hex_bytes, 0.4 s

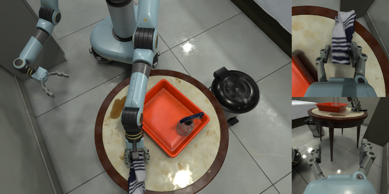R -472 896 440, 88 20 -43, -43 -8 -90, 104. L -72 869 67, 4 79 -61, -100 -1 -8, 61. Camera 1397, -4 92 38, 100 5 0

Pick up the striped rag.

8008008008008008000008028017F18007FF7FFC8B
